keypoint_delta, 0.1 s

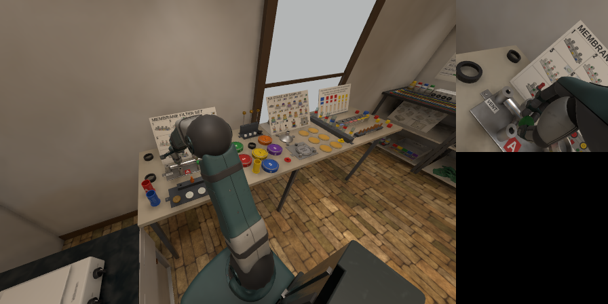R -282 591 607, 0 100 -1, -55 1 83, 13, tips 16 32 124, 24 59 125, 6 61 125. Base. Head -38 41. Camera 709, 0 65 76, 100 0 0

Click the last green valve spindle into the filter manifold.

R501523502491501513506500491t501516494i498492497m500491496 B500500500
